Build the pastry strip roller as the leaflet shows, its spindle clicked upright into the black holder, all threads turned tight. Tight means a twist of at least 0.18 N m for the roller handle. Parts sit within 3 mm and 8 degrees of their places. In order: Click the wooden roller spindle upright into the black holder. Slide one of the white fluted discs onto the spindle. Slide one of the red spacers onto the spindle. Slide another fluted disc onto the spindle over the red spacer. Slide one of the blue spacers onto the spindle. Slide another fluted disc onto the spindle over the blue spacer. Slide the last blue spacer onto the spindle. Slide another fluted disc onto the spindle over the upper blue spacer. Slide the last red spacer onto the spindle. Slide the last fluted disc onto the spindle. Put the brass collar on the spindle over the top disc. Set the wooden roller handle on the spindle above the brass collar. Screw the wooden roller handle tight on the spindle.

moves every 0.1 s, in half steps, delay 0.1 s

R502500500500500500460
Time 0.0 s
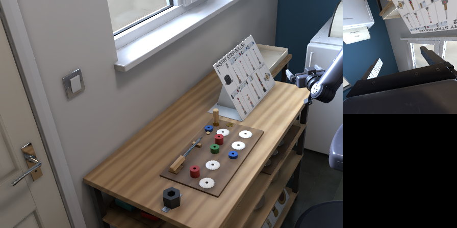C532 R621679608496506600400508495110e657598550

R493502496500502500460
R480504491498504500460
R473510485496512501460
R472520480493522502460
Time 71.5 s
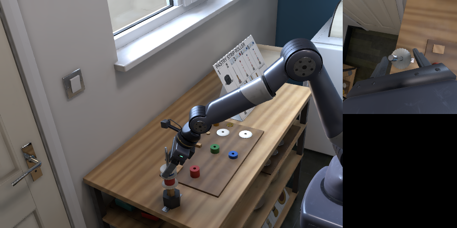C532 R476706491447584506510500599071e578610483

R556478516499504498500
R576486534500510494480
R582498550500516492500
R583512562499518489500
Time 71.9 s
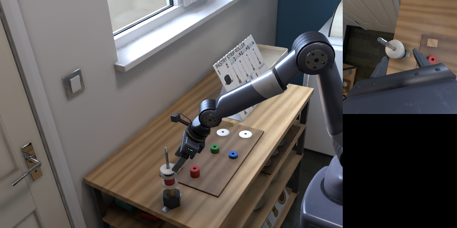C532 R487702495449586507514500599067e587605483

R582524575497520489500
R578528575497522489500
R578532575497522487500
R574532573497520487500
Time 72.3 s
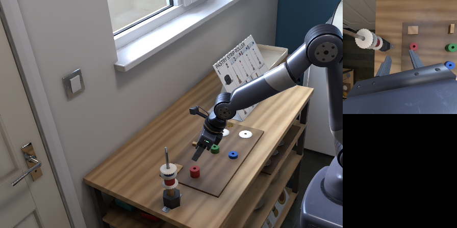C532 R504707510457589513528500596051e594602487

R575532577495522488500
R572532574494522490500
R574536574497522489500
R572538576497522489500
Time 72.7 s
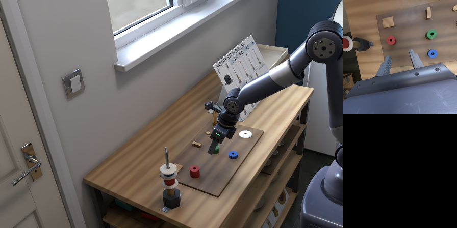C532 R520714526467593515543501590051e596602492

R572542574495522488500
R567544571494520490500
R555546561496516493500
R540544547498512493500
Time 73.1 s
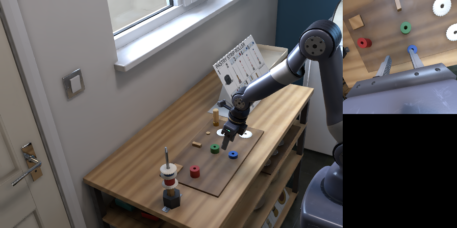C532 R535723543477596516557500582051e595604501

R524538529497508495500
R510526511
R505514503
hold
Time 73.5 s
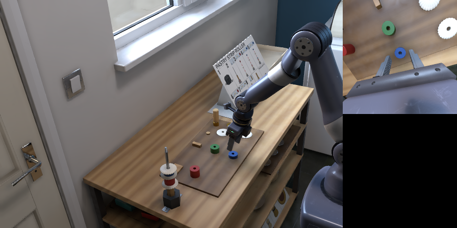C532 R540731550481597515562501578051e592608508

hold
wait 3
R498500500
hold
R500498498
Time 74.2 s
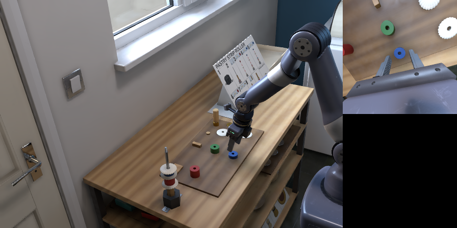C532 R540732550481597515562500578051e592608508

hold
hold
R500512500
R498524501
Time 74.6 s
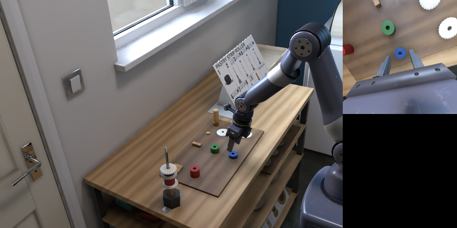C532 R540732549481597515562500578051e592608508

R495538503
R493544502
R496536501
R500522500
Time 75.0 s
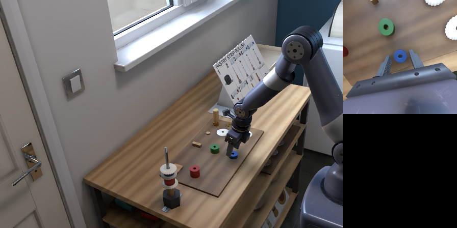C532 R539740550481597515562500578051e586612512

hold
R502502499
R500500500500502500460
R500498500500500500460
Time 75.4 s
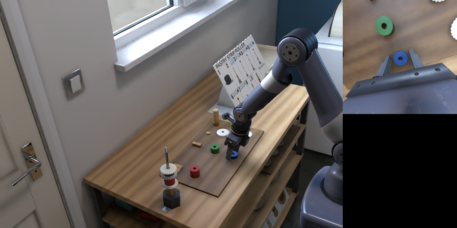C532 R539743550481597515562500578051e585614513

R502498500500500500460
R502498499500500500460
R502500499500500500490
R502500500500500500490
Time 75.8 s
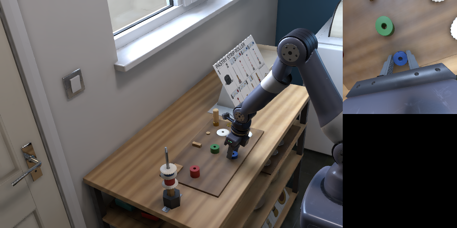C532 R539743550481597515562500578037e585614513

R502500500500500500490
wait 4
R500484498
R497464495
R483438485500496500500
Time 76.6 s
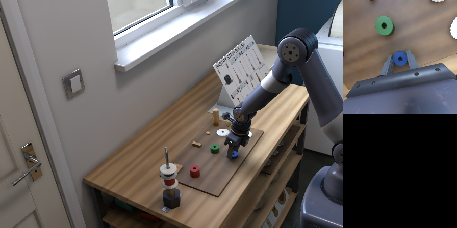C532 R539742550481597515562500578037e585613513

R468420471500490500500
R455414458500486500500
R446422451500484500500
R440426445500482500500
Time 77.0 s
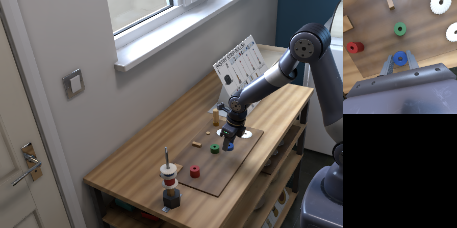C532 R532726544480597514557500582037e591607503

R438432443500482500500
R437434441500482502500
R437436441498482501500
R435434440498480500500
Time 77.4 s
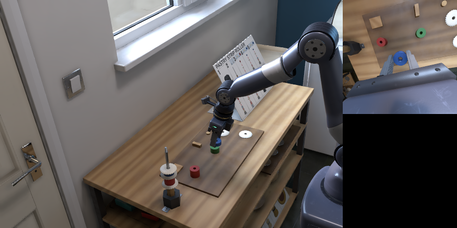C532 R519711531479597512546499589037e593604495

R435436440500480500500
R435438440500482500500
R436440443500482500500
R435440440500482502500
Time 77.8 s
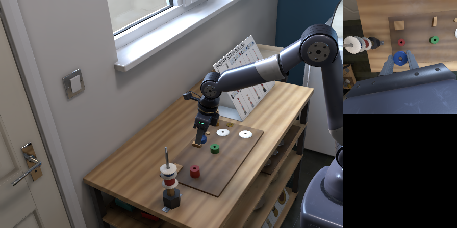C532 R506698519478597509534499594037e591604490

R433440438500482502500
R431442437498482500500
R431448439498482500500
R434464442500484502500
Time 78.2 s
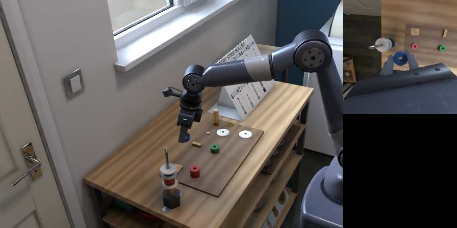C532 R492685505477597506521499598037e584606487

R445480447500488502500
R462492462
R477502478
hold
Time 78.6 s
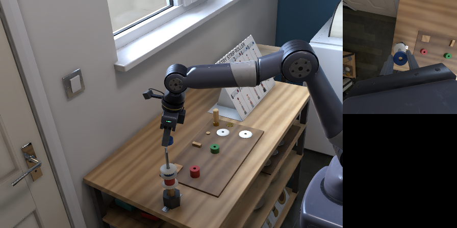C532 R477678492476597503510500599037e575611484

R500500500
hold
R502498500
R502500500
R504508501
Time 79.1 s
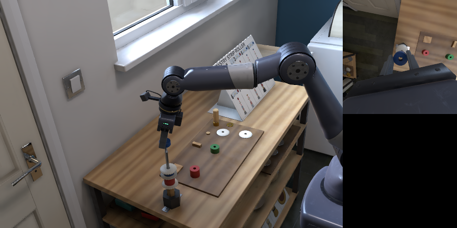C532 R476679491476597502510500599037e574612483

R506516500
R504522499
R502526500
R504532501
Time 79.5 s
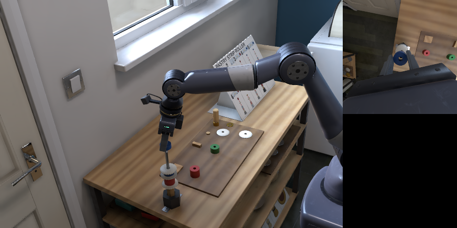C532 R476682491476597502510500599037e574612483

R504536501
R504550501
R502564500500498500500
R502560500
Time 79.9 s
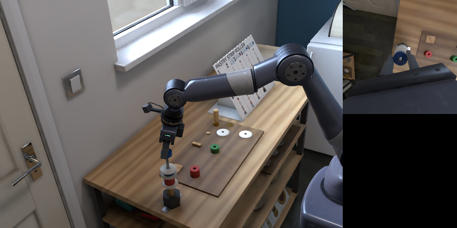C532 R476691491476597503510500599037e572613483

R504550499
R504534499
R502518500500500500514
hold
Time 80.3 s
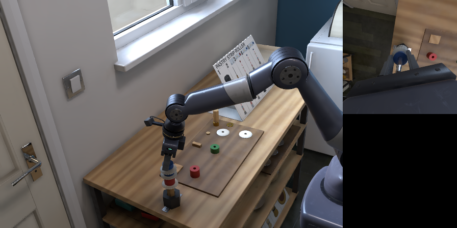C532 R476703491476597503510500600037e569616484

hold
R504498501
hold
hold
hold
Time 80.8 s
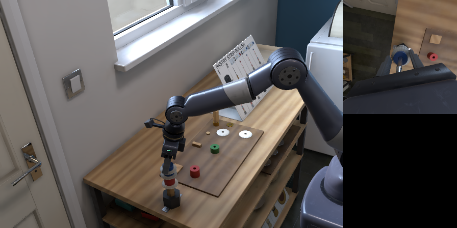C532 R476704491476597503510500600051e569616484

hold
hold
R504496501
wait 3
R516490500
R532480502500502500500
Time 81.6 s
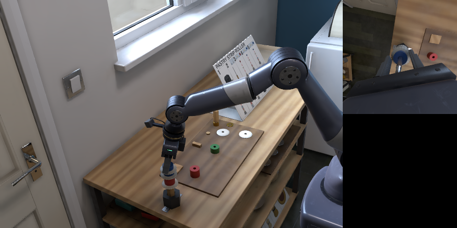C532 R476704491476597503510500600051e569616484

R558474517500506500500
R576478536500512500500
R585488557500516502500
R581504570500520502521
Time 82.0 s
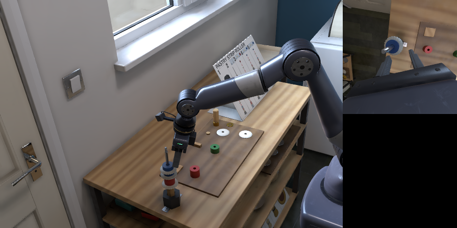C532 R487699495476597504515500599051e579609484

R577514579500524500500
R572518580502524500500
R571522584502524500500
R571524584500524500500
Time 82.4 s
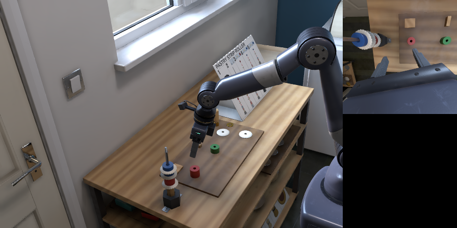C532 R504702511476597508531500595072e590604488

R568524583500524502500
R567524585501524502500
R569524586502524500500
R570524584502524500500
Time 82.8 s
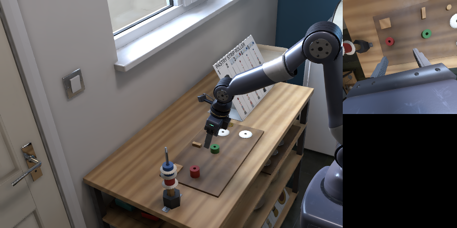C532 R518707530476596512547501588072e595602493

R566526583502524500500
R566526583502524500500
R566526583502524500500
R568526583502524500500
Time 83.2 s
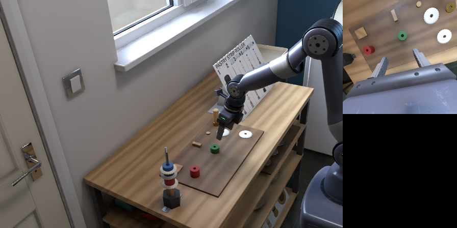C532 R533713549478596517563501578072e598603500

R565528585502524500500
R565530585502524500500
R565534585502524500500
R562536580502522500500
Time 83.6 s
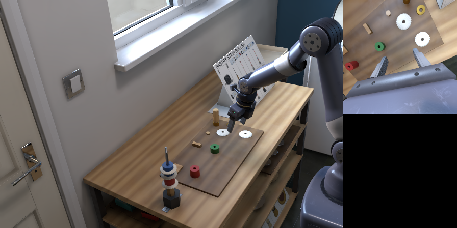C532 R547720568481596521576501565072e599605509

R551542569502518499500
R538546555502516499500
R521538532
R509526515502504500500
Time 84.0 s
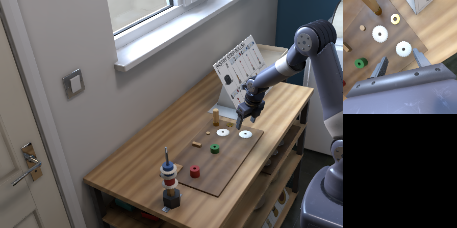C532 R558729583485596524584500553072e599611521

R503512505
R502504500500500500500
hold
hold
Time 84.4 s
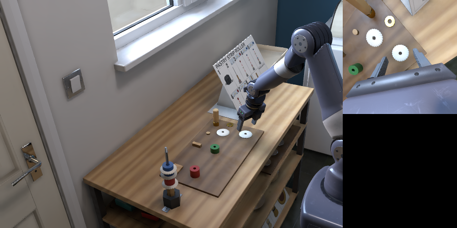C532 R559733585485596525585500552072e598613524

hold
hold
R499498498
hold
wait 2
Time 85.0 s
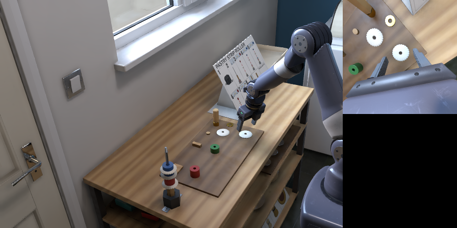C532 R559733585485596525585500552072e598613523

R500510502
R497524503
R497536505
R497542505
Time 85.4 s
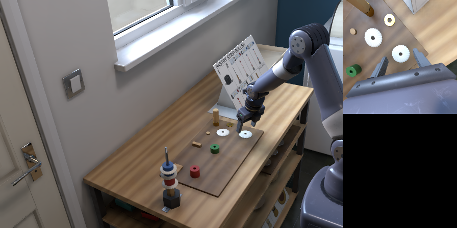C532 R558735585485596525585500552072e597614525

R499536504
R500520502
R500508500
hold
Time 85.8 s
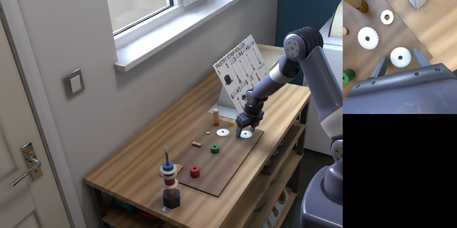C532 R558743586485596525585500552072e594618530

hold
R502498499500500500460
R502498499500500500460
R502500500500500500460
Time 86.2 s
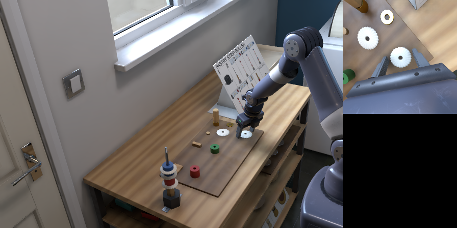C532 R558743586485596525585500552068e594619530

R500500500500500500460
R500500498500500500490
R500500498500500500490
R502500500500500500490
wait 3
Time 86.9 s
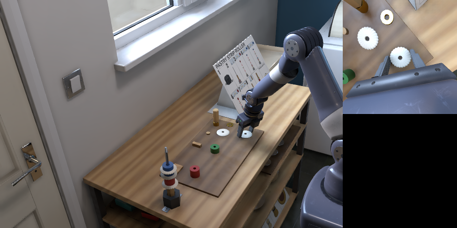C532 R558743586485596525585500552056e594619530

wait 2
R500484498
R497464495500498500500
R483440479500494500500
R468426463500490500500
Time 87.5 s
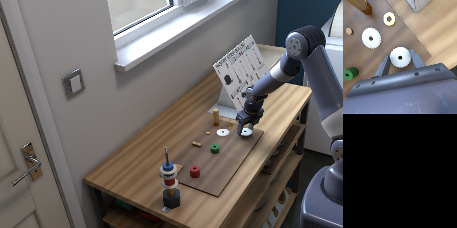C532 R557738585485596525585500553056e595617528

R456426447500484500500
R446436437500480500500
R439442431500480500500
R438446428500480502500
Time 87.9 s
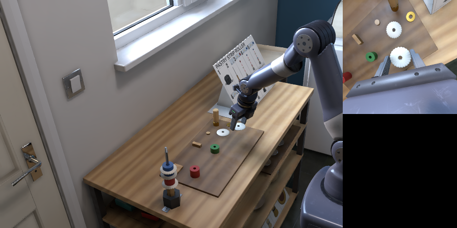C532 R546723573482596523577499563056e597609515

R438450428498478501500
R438450427498478500500
R436452426500478500500
R436452426500478500500
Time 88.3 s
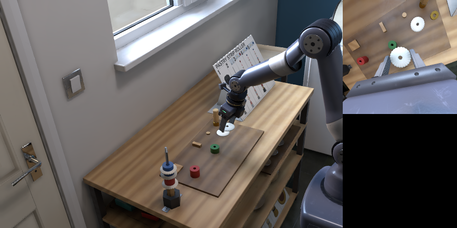C532 R533712557479596520566499575056e597604504

R436452428498478501500
R438454428498478501500
R436454426500476500500
R436454426500478500500
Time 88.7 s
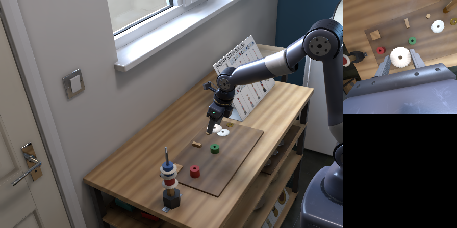C532 R519701540476596516553500585056e597602496

R436452426500478502500
R436452426500478502500
R436456428498478500500
R434456426498478500500
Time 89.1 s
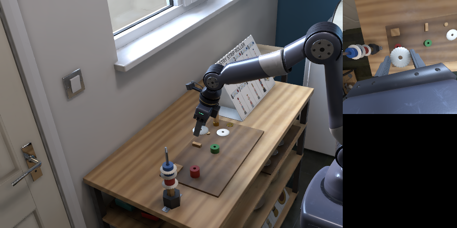C532 R504691524473596512537499593056e595602491

R438456427500478500500
R436456426500478502500
R434460426500478502500
R436464426500480500500
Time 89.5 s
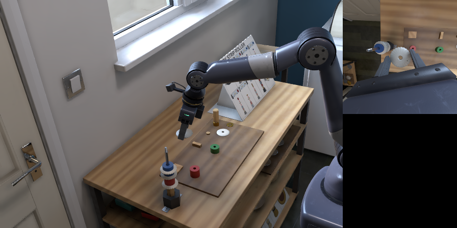C532 R492683509472596507523499597056e588604487

R443476432500484500500
R449488440500488502500
R465498458498492501500
R479504476
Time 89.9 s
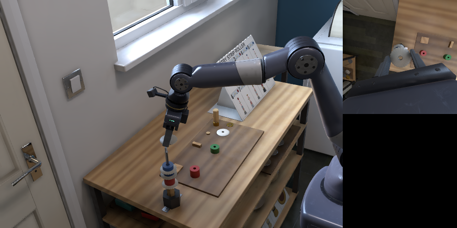C532 R478678492471596504510499599056e580609484

R494502492
R500500498
hold
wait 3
R505498503
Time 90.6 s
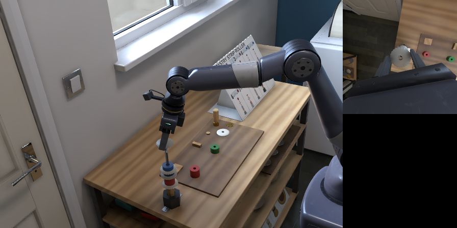C532 R476679491471596503510500600056e577610483

hold
hold
hold
R502508500
